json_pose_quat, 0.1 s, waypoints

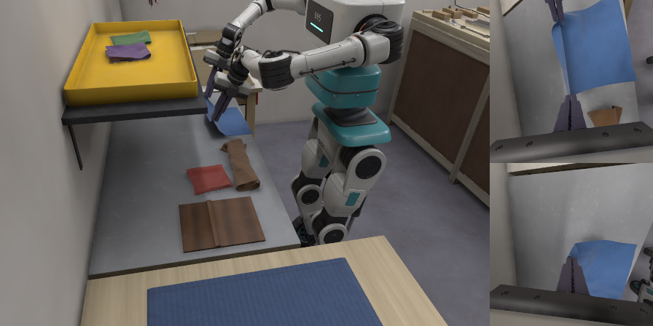R 468 -291 101, 42 13 -90, -91 2 -42, 3. L 470 -84 99, 41 -16 -90, -91 2 -42, 2. Base. Camera 657 1172 756, -19 -80 -56, -97 22 1
{"right": {"position": [0.468, -0.291, 0.101], "rotation": [0.199, -0.691, 0.687, -0.103], "gripper": 0.003}, "left": {"position": [0.470, -0.084, 0.099], "rotation": [0.097, -0.671, 0.707, -0.203], "gripper": 0.002}, "base": [0.000, 0.000, 0.000]}

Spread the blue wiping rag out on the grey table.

{"right": {"position": [0.496, -0.294, 0.076], "rotation": [0.195, -0.692, 0.687, -0.103], "gripper": 0.000}, "left": {"position": [0.500, -0.083, 0.075], "rotation": [0.096, -0.673, 0.706, -0.199], "gripper": 0.005}}
